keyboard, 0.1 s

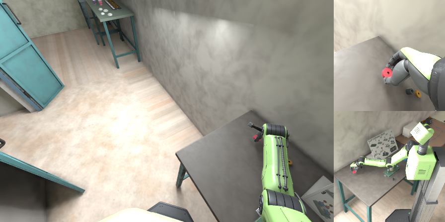R 495 702 374, 0 100 0, 72 0 69, 28, tips 15 25 124, 23 68 125, 6 68 125, -10 42 57. Base. Camera 752, 0 78 62, 100 0 0

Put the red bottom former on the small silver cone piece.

> a9 r15 s4 x15
